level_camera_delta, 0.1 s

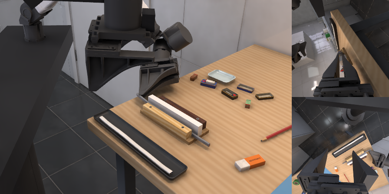R -85 253 481, -6 100 4, -2 -4 100, 75. L -9 444 726, -10 28 -96, 23 94 25, 9. Camera 474, 0 53 85, 100 0 0

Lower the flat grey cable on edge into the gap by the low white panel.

R500500500 L500504500499500497491
